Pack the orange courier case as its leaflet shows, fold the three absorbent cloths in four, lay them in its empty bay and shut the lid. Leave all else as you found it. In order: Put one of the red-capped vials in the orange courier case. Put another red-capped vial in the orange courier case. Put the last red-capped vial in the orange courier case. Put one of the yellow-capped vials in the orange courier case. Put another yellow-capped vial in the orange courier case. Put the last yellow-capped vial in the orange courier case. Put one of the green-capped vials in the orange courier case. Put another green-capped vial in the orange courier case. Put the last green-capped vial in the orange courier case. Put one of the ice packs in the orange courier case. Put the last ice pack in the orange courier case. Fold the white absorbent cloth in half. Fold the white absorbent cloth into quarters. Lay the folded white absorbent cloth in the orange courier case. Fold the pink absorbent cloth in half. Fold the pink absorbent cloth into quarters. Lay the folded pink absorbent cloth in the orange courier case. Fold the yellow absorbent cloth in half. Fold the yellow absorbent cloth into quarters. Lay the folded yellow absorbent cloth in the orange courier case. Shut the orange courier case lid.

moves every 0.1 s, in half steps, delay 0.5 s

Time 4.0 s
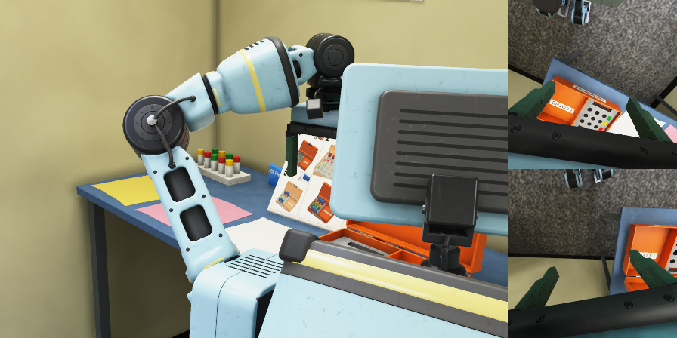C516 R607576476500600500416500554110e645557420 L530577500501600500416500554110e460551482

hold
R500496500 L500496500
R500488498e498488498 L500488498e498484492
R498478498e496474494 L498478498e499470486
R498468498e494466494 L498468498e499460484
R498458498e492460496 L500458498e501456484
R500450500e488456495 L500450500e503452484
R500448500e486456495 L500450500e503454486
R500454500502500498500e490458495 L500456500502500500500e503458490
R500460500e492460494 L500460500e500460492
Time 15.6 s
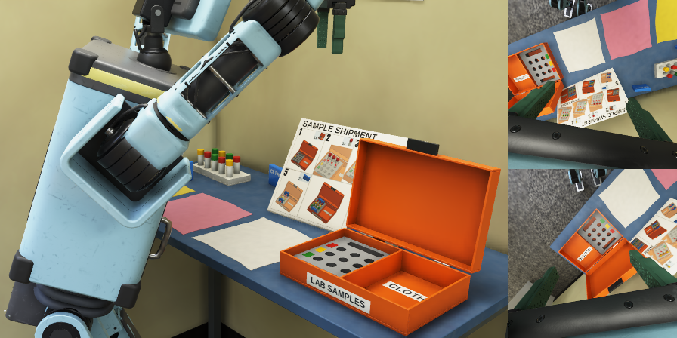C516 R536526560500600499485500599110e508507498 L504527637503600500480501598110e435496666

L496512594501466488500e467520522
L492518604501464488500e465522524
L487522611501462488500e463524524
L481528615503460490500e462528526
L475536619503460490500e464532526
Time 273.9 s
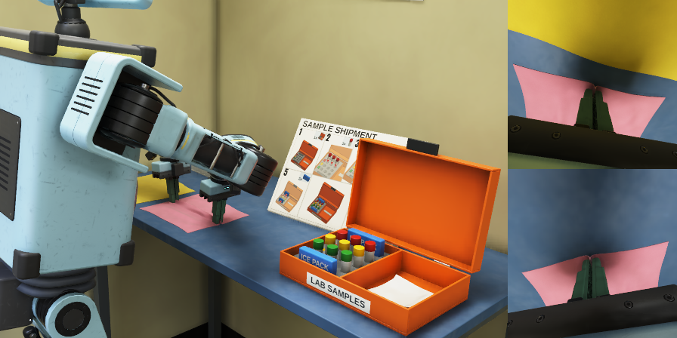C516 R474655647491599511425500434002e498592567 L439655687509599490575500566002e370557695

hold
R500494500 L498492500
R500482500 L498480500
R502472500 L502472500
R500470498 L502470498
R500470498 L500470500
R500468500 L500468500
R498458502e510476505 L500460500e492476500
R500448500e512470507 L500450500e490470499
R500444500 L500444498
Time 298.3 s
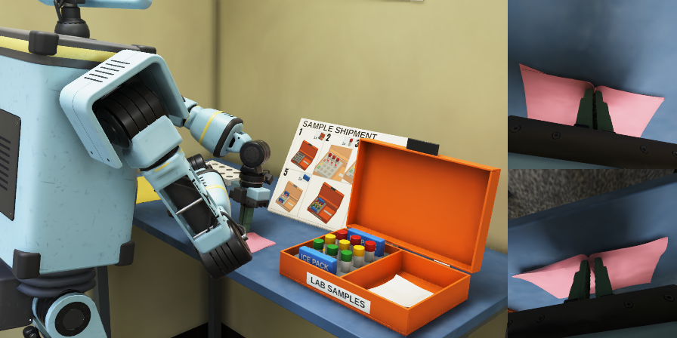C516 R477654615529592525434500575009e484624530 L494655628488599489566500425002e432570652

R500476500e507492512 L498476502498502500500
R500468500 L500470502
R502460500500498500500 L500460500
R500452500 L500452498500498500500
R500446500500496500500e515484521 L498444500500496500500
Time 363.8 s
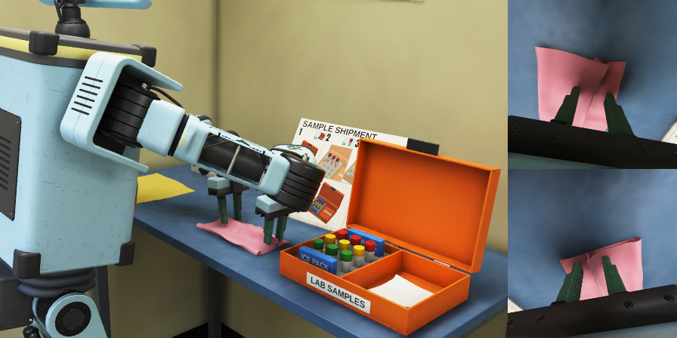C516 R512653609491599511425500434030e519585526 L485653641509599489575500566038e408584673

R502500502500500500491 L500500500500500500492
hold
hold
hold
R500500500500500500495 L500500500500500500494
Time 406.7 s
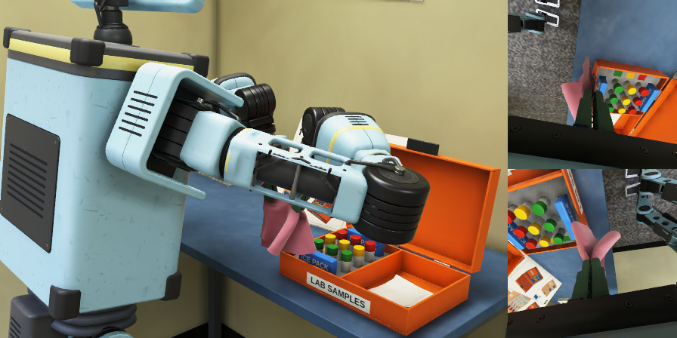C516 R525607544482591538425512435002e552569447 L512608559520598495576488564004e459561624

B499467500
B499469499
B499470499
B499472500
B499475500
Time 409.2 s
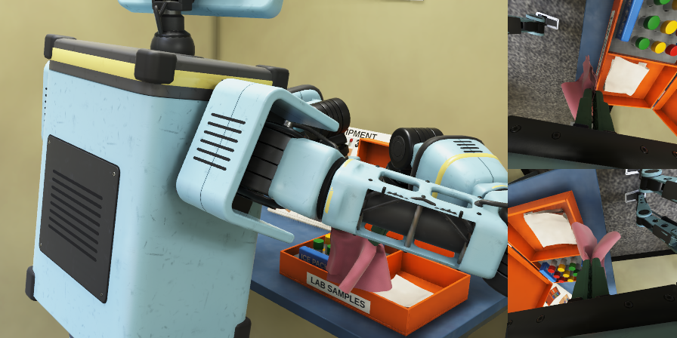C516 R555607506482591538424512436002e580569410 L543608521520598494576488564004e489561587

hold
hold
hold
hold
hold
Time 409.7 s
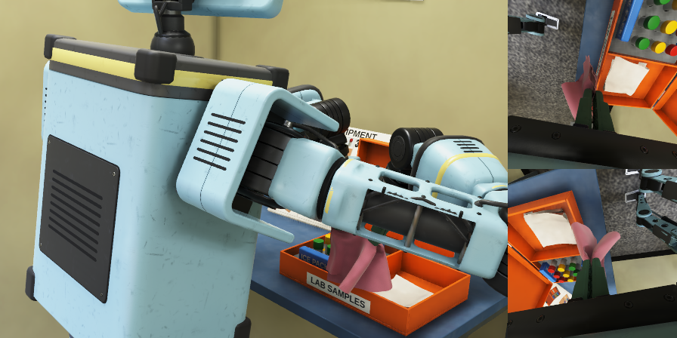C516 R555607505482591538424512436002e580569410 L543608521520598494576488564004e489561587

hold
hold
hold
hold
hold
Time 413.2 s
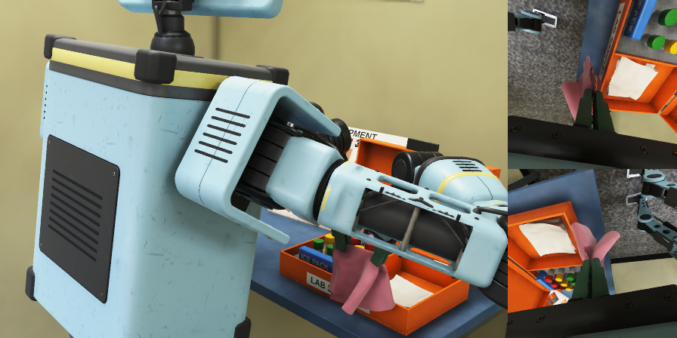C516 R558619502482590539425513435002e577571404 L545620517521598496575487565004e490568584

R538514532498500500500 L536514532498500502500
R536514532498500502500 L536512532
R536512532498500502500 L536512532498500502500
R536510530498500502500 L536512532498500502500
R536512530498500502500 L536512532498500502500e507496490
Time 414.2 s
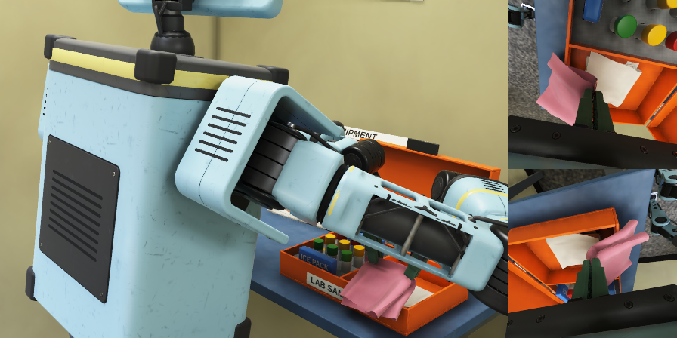C516 R578630518480591537426510434002e581579421 L565631533519598494575490566004e491572580

hold
hold
hold
hold
R502500500 L502500500
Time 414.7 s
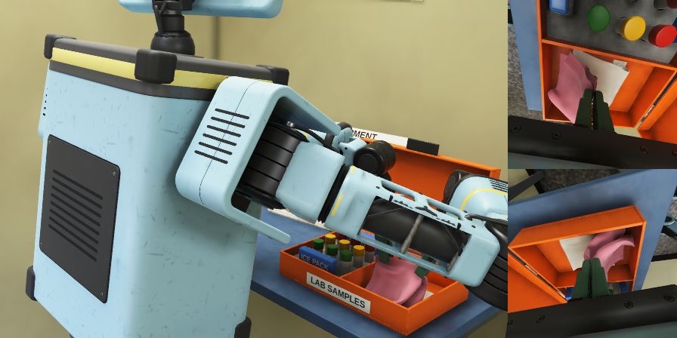C516 R583631522479591536426509434002e582581426 L570632537518598493575491566004e493572578

R502500498
hold
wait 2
R508508508498500502500 L508506508498500502500
R517516515 L515514515498500504500
R521520519496500504500e504502530 L519522519496498504500
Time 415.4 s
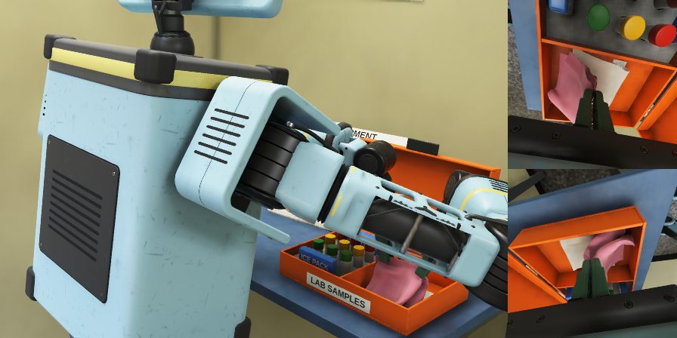C516 R583632522479591536425509434002e582581426 L570632537518598493575491566004e493572578

R521520521496502504500 L521522521496498504500
R521522521496502504500 L519522521498500504500
R519524519 L517522519498500504500
R517524517498500502500 L517524517
R515522515498500502500 L515522517498500502500
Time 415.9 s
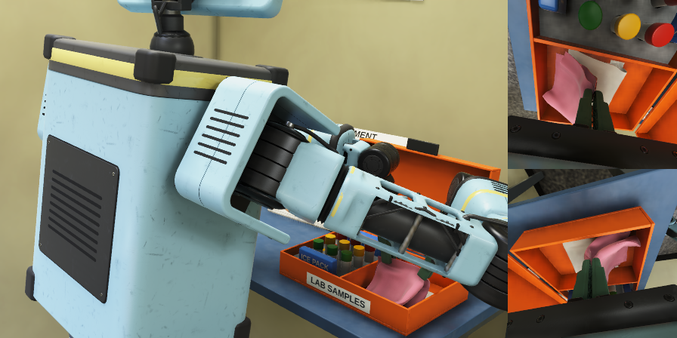C516 R586635525477591534425506434002e582581430 L573635540516598491575494566004e494573575

R513522515498500502500 L513522515498500502500
R513524513498500502500 L511522513498500502500
R511522511498500502500 L511522513498500502500
R510518509 L509520511
R504512504 L506512504
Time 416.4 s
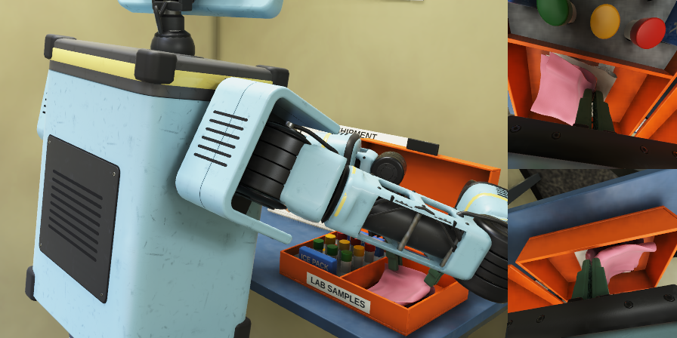C516 R591641530475591532425502434002e582584439 L578641545513598488575498566004e497575568

hold
hold
R502500500
hold
hold
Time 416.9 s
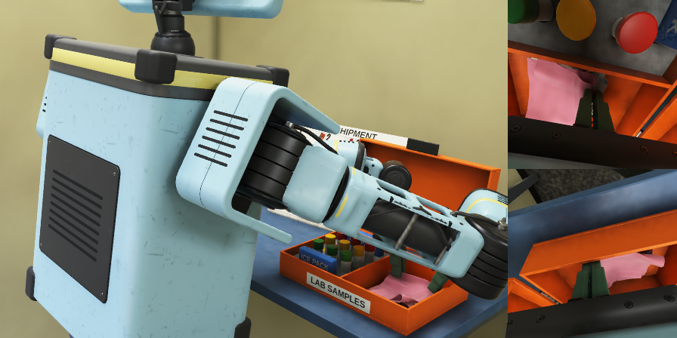C516 R594646533473591531425500434002e581586444 L581647548511598487575500566004e499576560

R500498500500500500512 L498500500500500502510
hold
R500500500
hold
R500500502 L502498500
R502490504 L504490502
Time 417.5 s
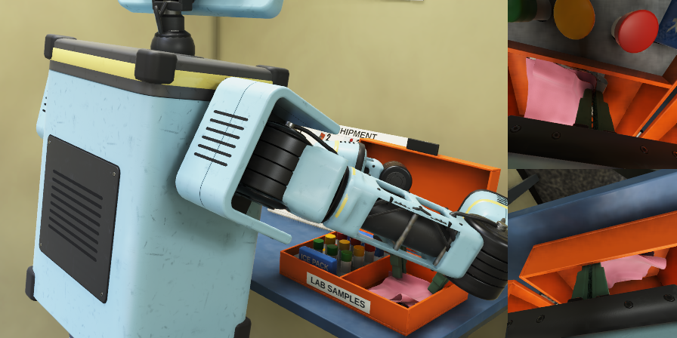C516 R594646533473591531425500434003e581586444 L581647548511598487575500566004e499576560

R506480504500500500516 L506480504500500500516
R504474504 L504476504
R500472502 L500474502500500498500
R492462498 L492462498
R483452491502500498500 L483452491502500498500
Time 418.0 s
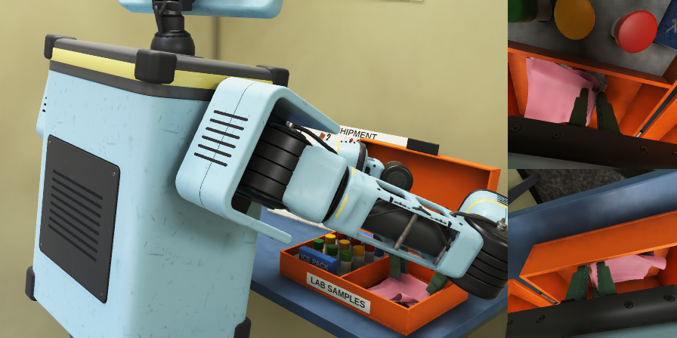C516 R594645533473591531425500434014e581586445 L581646548511599487575501566014e500576559

R473442484504500496500 L475442484504500496500e478474563
R469438480504500496500 L469438482504500496500
R475448484502500496500e508474470 L473450484502500496500
R483468491 L483468489502500498500
R492486496 L492484496
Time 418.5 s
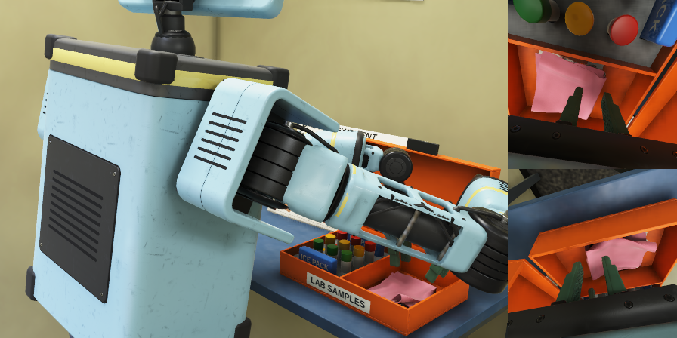C516 R593636533474591531425501434030e582582442 L580636548512598488575499566030e498573568

R498496498
hold
hold
R498500502500500498512 L487498509500500502530
R494500504 L471498522
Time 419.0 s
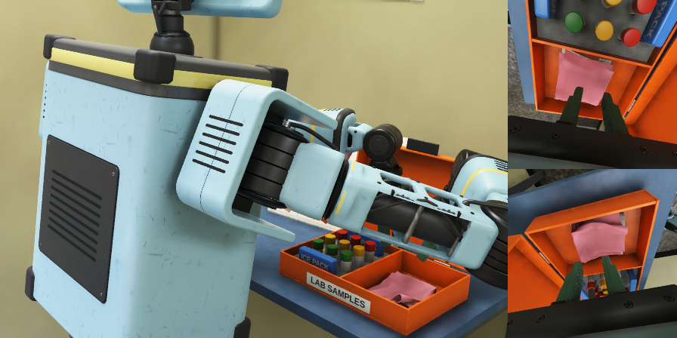C516 R587624529477591533425504434030e584577436 L574625544515598491575495566030e494567578

R490500505498500498500 L452498537498500504500
R486500507496500498500 L435500546498500506540
R482500507496500498500 L425500556500500508540
R480502507496500498500 L420500561500500508500e438496566
R477502509494500498500 L422500566
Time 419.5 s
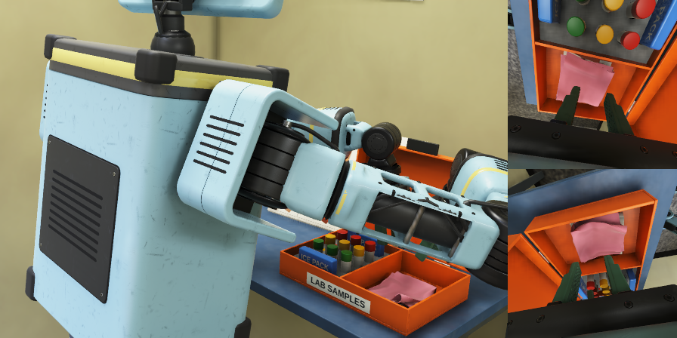C516 R586624530477592533425505434042e584577436 L570624548514599490575496566059e492567581

R473502512494500498500 L422502568502502502500
R471502512492500496500 L422504570
R469502512492500496500 L424504570500502504500
R467500514492500496500 L424504570500502504500e421492541
R465500514492500496500 L424504570502502502500
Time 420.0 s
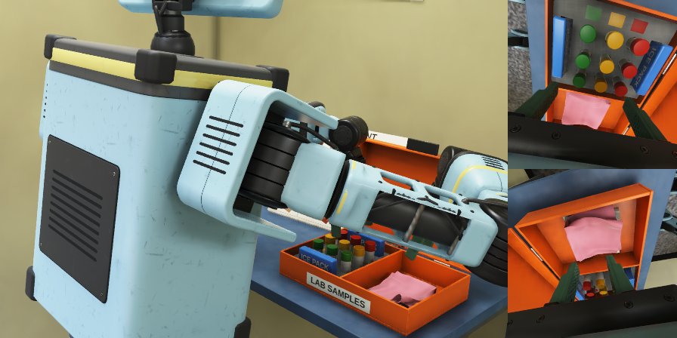C516 R582624531479593529425504434042e584577439 L551624562509599490575500566100e475568599

R465500514492500494500 L426504570
R465504514490500495500 L424506568502500502500
R467502514492500496500 L424504570502500504500
R469502512492500496500 L426504570
R471500512494500496500 L426504568502502502500e419486513
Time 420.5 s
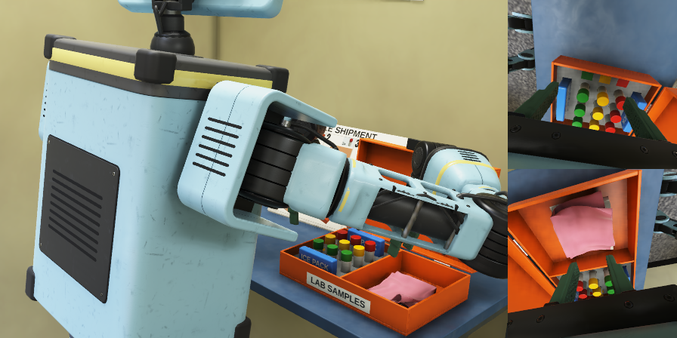C516 R573624535483596523425503434042e584577446 L530625582508599491576500565100e453567613

R475500511494500496500 L424504568
R477500509494500498500 L424504570502502502500
R480500507494500498500 L426504568
R484502505 L430504562
R488502505498500498500 L439504554502500502500
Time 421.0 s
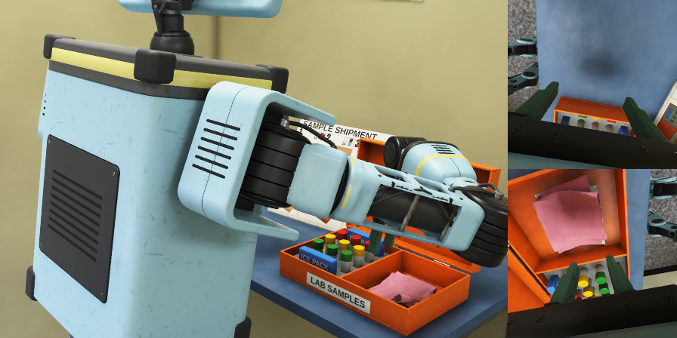C516 R564625539488598515425501434042e582578454 L509627601506600493577500564100e430566618

R490500503 L455502541
R494500504498500500500 L472500526
R498500502 L487500513
hold
L500500500
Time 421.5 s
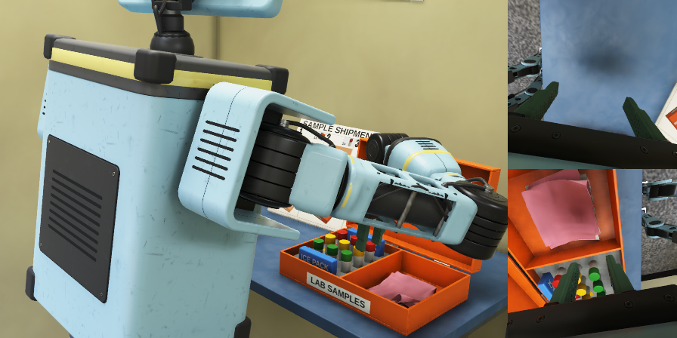C516 R559625541491599511425500434042e581578459 L489628619505600494577500563100e410563618

hold
hold
B500501500
B500505500
B500509500
L498502502 B500513501
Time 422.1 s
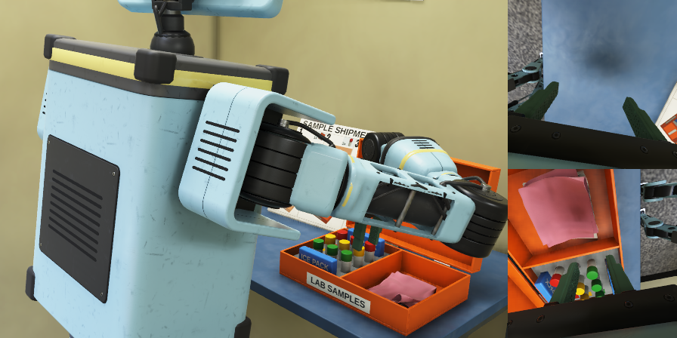C516 R558625541491599510425500434042e581578461 L486628623504600495577500563100e407563618

B500516501
B501520501
B501523501
B500525501
B500528501
B501530501
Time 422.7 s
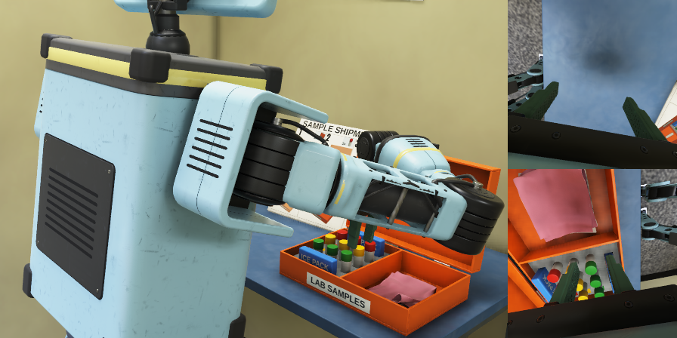C516 R554625546491599510425500434042e578578465 L482628627504600495577500564100e403563622

B501532501
B501534501
B500536501
B500537501
B501538501
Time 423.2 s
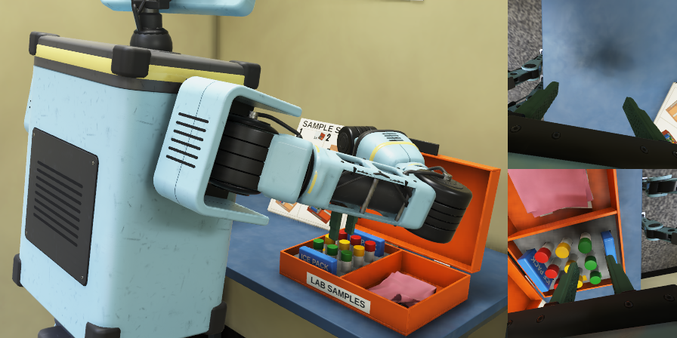C516 R545625557491599510425500434042e569578477 L472628638504600495577500564100e394563633

B501538501
B501537502
B501537502
B500537501
B500535501
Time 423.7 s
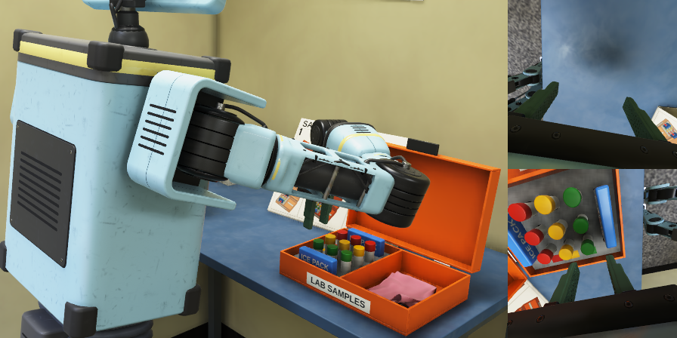C516 R532625573491599510425500433042e556578493 L459628654504600495577500564100e380563648

B501534501
B501532501
B501530501
B500528501
B500525501
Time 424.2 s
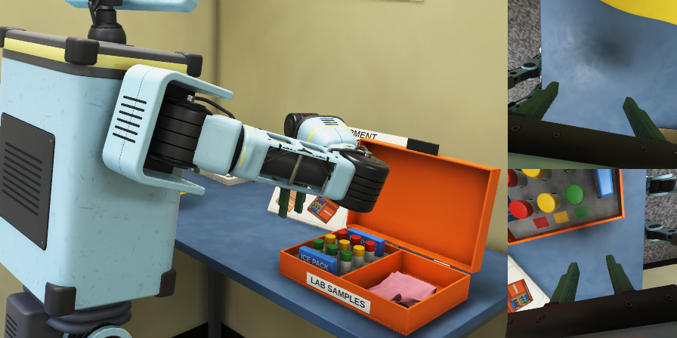C516 R518625590490599510426500433042e543578509 L445628670505600495576500565100e366563664

B500522501
B501519501
B501515501
B500512500
B500508500
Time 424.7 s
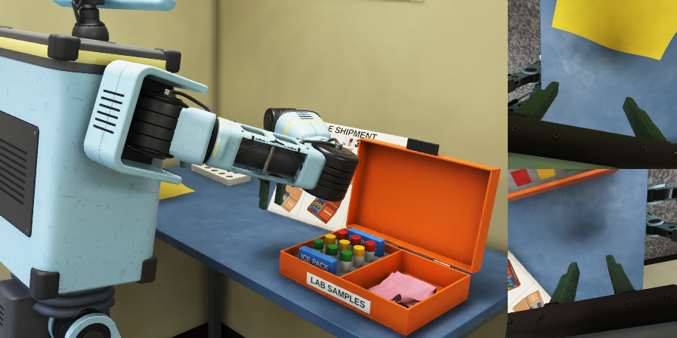C516 R507625603490599510426500433042e532578522 L433628684505600495576500565100e355563676

B500505500
hold
hold
hold
hold
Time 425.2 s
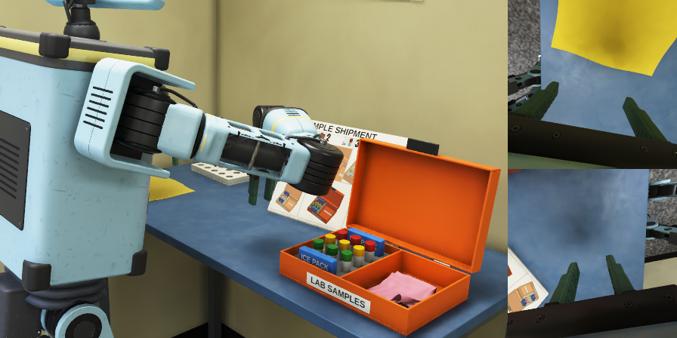C516 R502625609490599510426500433042e527578528 L428628689505600495576500565100e350563682

hold
L498514508
L497530514500502500500
L495548522
L494560532502502500500
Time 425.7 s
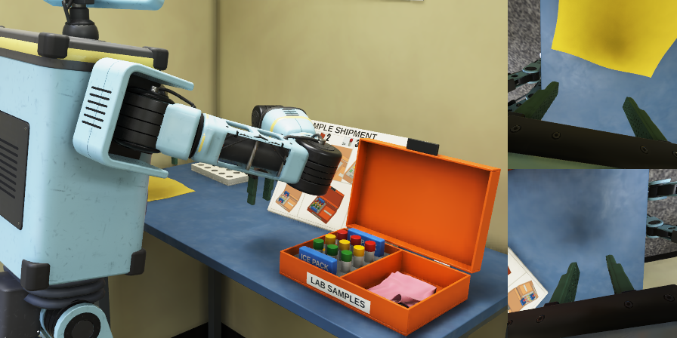C516 R502625609490599510426500432042e527578529 L428628689504600495576500565100e350563682

L492570536502504502500
L492568534
L494554526502502500500
L497540516
L498530508
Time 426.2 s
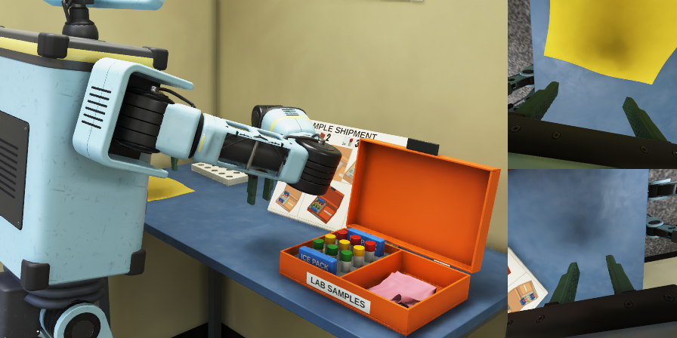C516 R502625609490599510426500433042e527578529 L427638694504600495577500564100e351566682

L500526502
L500524502
L500522500
L500512500
hold
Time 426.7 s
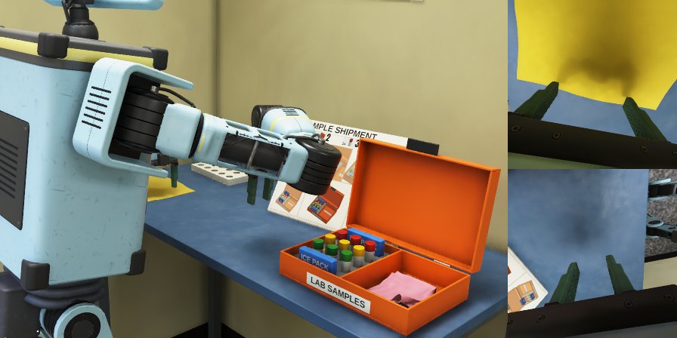C516 R502625609490599510426500432042e527578529 L426652700503600496578500562100e354571681

hold
L504502494
L511504487500502502500
L522504473e518500503
L530504464498500500500
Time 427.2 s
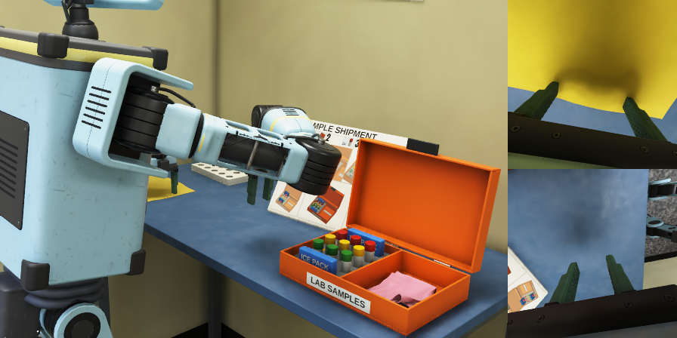C516 R502625609490599510426500432042e527578529 L426656700504600496578500563100e355573681

L532504460
L532504460
L535504458
L535504458
L534504460500498502500
L534504460
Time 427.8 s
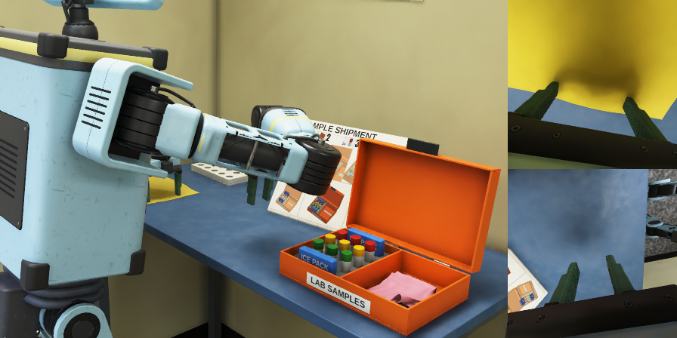C516 R502625609490599510426500432042e527578529 L431656694504600496578500562100e359574681

L535504458
L534504460
L528504466498500500500e528504498
L522504473e522500499
L513504483
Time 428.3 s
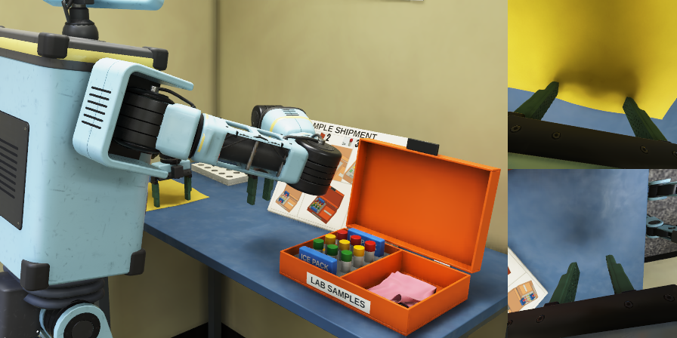C516 R502625609490599510426500432042e527578529 L441656682503600497577500563100e366576681

hold
hold
hold
L511504487
L522504473
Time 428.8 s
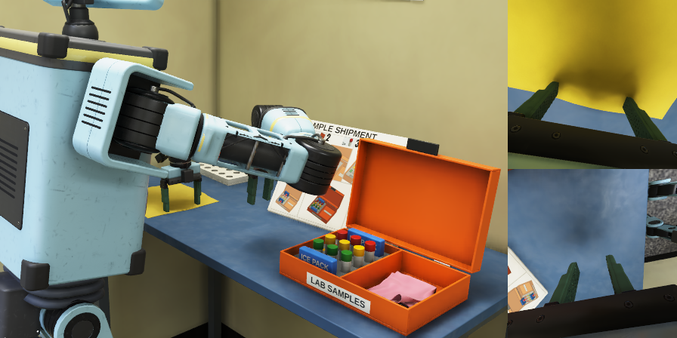C516 R502625609490599510426500432042e527578529 L448656675503600496577500563100e372577681

L532504462
L537504456
L541504452498498500500
L541504450
L541504450
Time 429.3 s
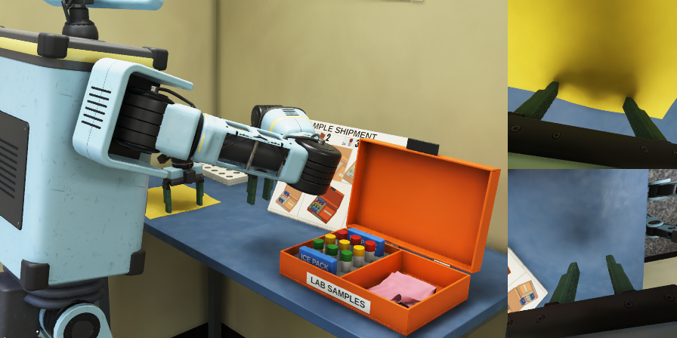C516 R502625609490599510426500432042e527578529 L450656672503600496577500563100e375578680

L543504452500500502500
L543504452
L541504450e549506481
L541504450498498500500e547504481
L541504450
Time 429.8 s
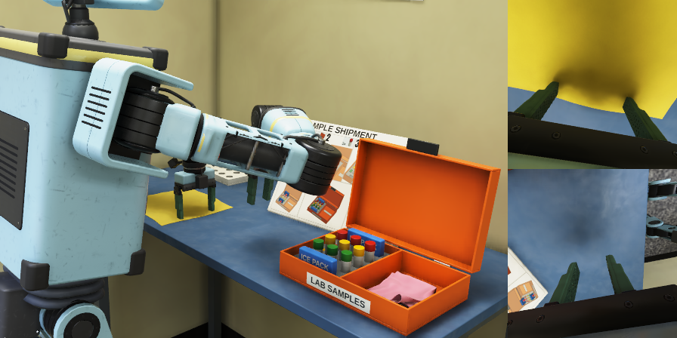C516 R502625609490599510426500432042e527578529 L461656659504600496577500564100e386581677

L541504452
L539504452
L532504460
L524504471
L513504485500498500500
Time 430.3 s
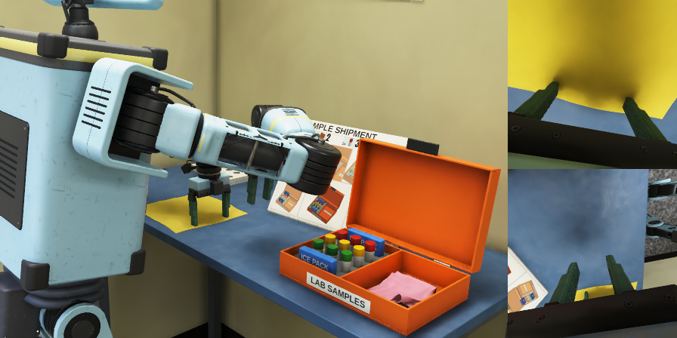C516 R502625609490599510426500432042e527578529 L472656646503600496576500565100e399583672

hold
L500504498
hold
R500502502
R493506510 L500496500
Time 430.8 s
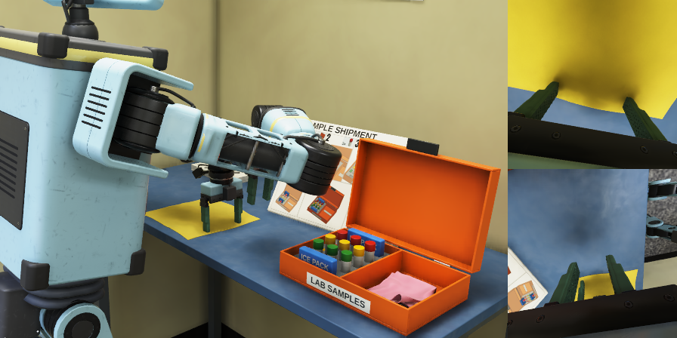C516 R502625609490599510426500432042e527578529 L479656637503600496575500566100e407585667

R485512519 L498488502498500500490
R480518527500502500500 L496480506498500500490
R476520531 L491476512498500498472
R476522531 L483474519496500496500
R476520533500502500500 L474472529494500496500
R476520533 L466470538492500496500
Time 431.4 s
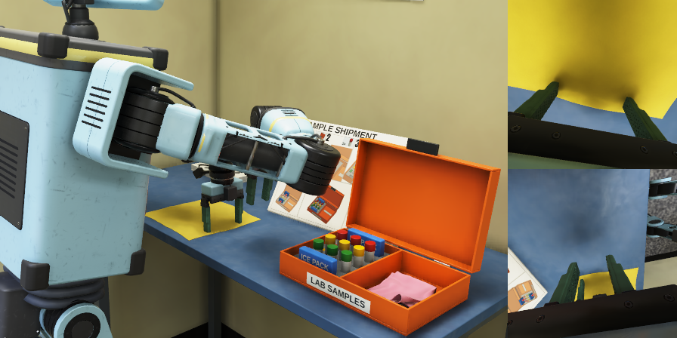C516 R501626611490599510426500432042e526578531 L479654637503600496575500566098e407584667

R476520531 L459470546492500494472
R476520531 L455478551e438480528
R476520529502502500500 L453486555498500498500e442480525
R478518527 L453492555498500500500e443484519
R481516523500500500500 L451498555e443488515
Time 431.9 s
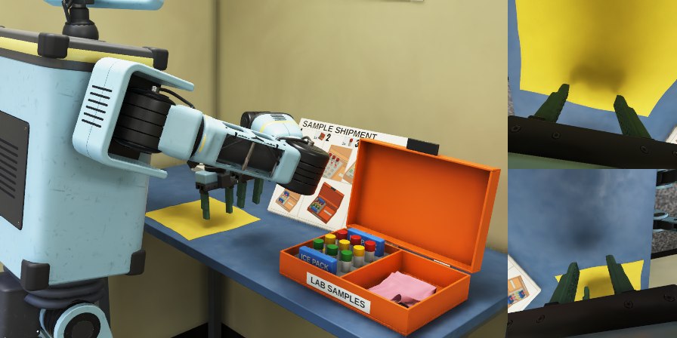C516 R494632620491599510425500434042e521581540 L474647644507599492575500566070e398581674

R481512523 L451500557
R481516521 L449502557
R483514523 L451500555
R483514523 L455500551
R481514523 L461502546
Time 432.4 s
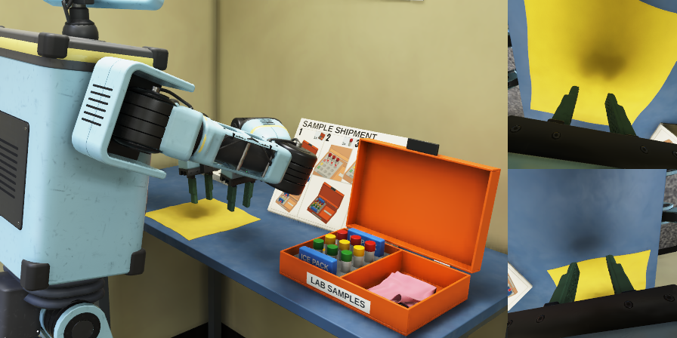C516 R488637628491599511425500434042e516584548 L461643659509599489576500566042e381576680

R481514521 L468500536
R483512519 L476500527
R485510517 L485502517
R491506510 L491502510
L498500502
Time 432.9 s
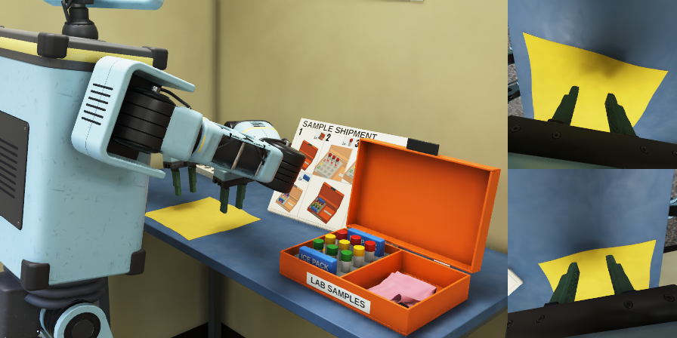C516 R483641634491599510425500434042e511585554 L448643674509599489576500565042e367574682

hold
hold
R500512500 L500512500
R500524500 L500524500
R498530500 L502530500
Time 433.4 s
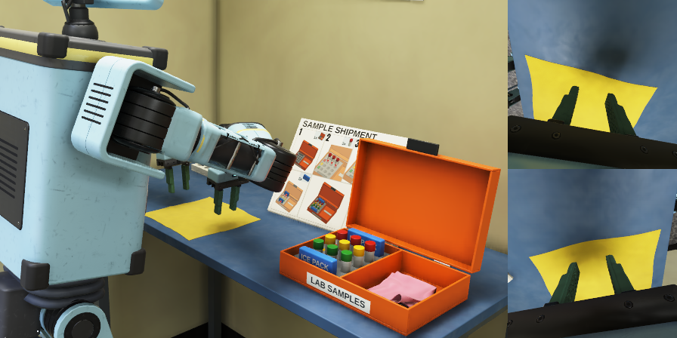C516 R480643637491599511425500434042e507586558 L444643679509599489575500566042e364573682

R500528500 L502530500
R500530500 L502530500
R498530500 L502530498
R498528500 L502528500e506506498
R500524502 L500526500e506504500
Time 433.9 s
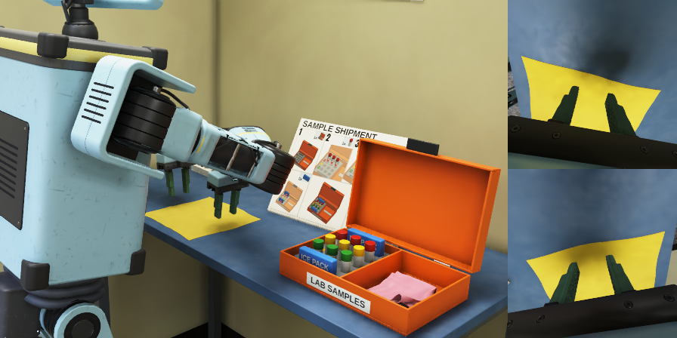C516 R479648637491599511425500434042e506588557 L445648678509599489576500566042e365575681

R500514500 L500514500
hold
hold
R500504500498502500493 L498504500498500500494
hold
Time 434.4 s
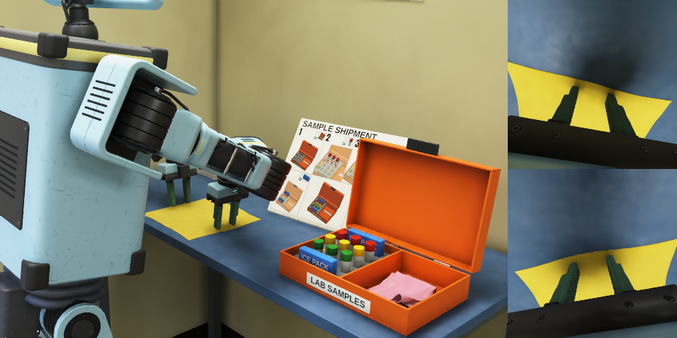C516 R479655638491599511425500434042e504591557 L445655678509599489576500566042e366578681

R500504500500500500500 L498504500500500502490
hold
L500504500500500500509
hold
R500504500500500500503
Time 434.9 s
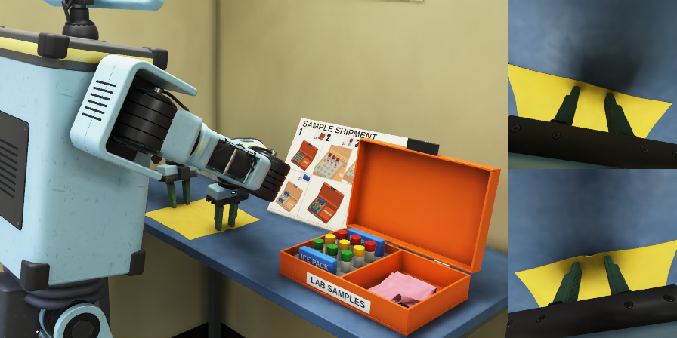C516 R479655638491599510424500435035e504591558 L445655678509599489576500566036e366578681

hold
R500504498500500500495 L498504500498500502493
hold
L498506500500500500500
hold
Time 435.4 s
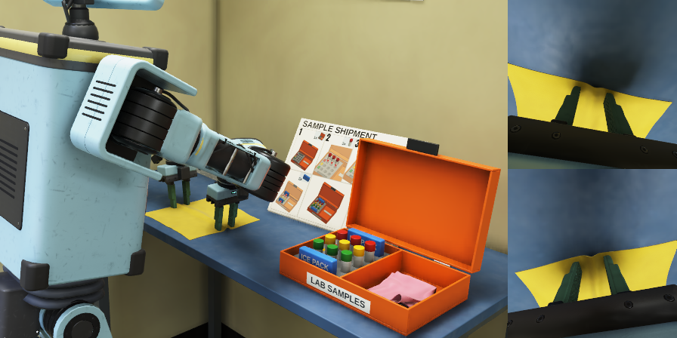C516 R479655638491599511424500435036e504592558 L445655678509599490576500566037e366578681

hold
R502504500500500500493 L498504500500500502494
hold
hold
hold
